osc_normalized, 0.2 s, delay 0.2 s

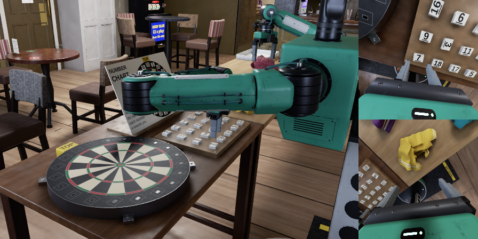R 393 -481 259, -1 0 -100, -48 -88 0, 110. L 381 64 65, 0 0 -100, 14 -99 0, 46. Base. Camera -64 1085 545, 47 -80 -37, -86 -52 2

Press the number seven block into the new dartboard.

[0.000, 0.000, 0.000, 0.000, 0.000, 0.000, -1.00, 0.000, -0.002, -0.017, 0.000, 0.000, 0.000, 0.17, 0.000, 0.000, 0.000]
